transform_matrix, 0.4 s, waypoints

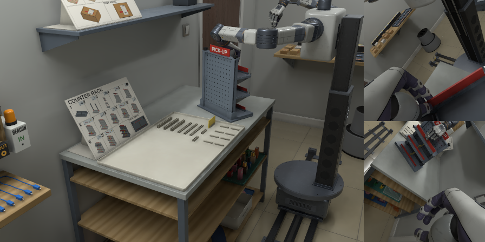R 426 -302 411, 20 -2 -98, 17 99 1, 13, tips 15 32 124, 23 61 125, 6 61 125, -10 40 66, -22 39 59. L 429 357 279, -1 -3 -100, 39 92 -3, 0, tips 14 -41 124, 24 -54 126, 5 -54 125, -10 -42 56, -21 -38 54. Base. Camera -392 2182 791, 50 -77 -40, -84 -54 -2
right matrix: -0.966 0.167 0.199 0.426 0.166 0.986 -0.022 -0.302 -0.199 0.012 -0.980 0.411; gripper: 0.013; thumb: 0.015 0.032 0.124; index: 0.023 0.061 0.125; middle: 0.006 0.061 0.125; ring: -0.010 0.040 0.066; little: -0.022 0.039 0.059
left matrix: -0.920 0.392 -0.006 0.429 0.392 0.919 -0.034 0.357 -0.007 -0.033 -0.999 0.279; gripper: 0.000; thumb: 0.014 -0.041 0.124; index: 0.024 -0.054 0.126; middle: 0.005 -0.054 0.125; ring: -0.010 -0.042 0.056; little: -0.021 -0.038 0.054
base: 0.000 0.000 0.000

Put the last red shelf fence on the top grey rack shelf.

right matrix: -0.966 0.166 0.198 0.426 0.165 0.986 -0.022 -0.302 -0.199 0.012 -0.980 0.411; gripper: 0.014; thumb: 0.014 0.032 0.124; middle: 0.007 0.061 0.125; ring: -0.010 0.040 0.065; little: -0.021 0.038 0.059
left matrix: -0.920 0.392 -0.010 0.430 0.392 0.919 -0.031 0.357 -0.003 -0.033 -0.999 0.272; thumb: 0.018 -0.062 0.115; index: 0.022 -0.044 0.121; middle: 0.005 -0.045 0.120; little: -0.021 -0.040 0.053
